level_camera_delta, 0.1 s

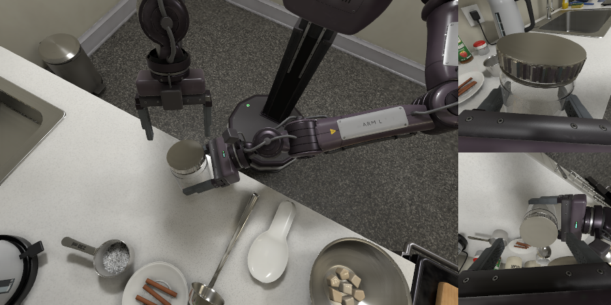R -71 430 219, 3 90 -43, 99 2 11, 103. L -62 556 168, -90 36 -25, -17 25 95, 83. Camera 652, 7 92 38, 100 -7 0

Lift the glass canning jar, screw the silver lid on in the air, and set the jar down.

R479499513489506512500 L484513503512483509490
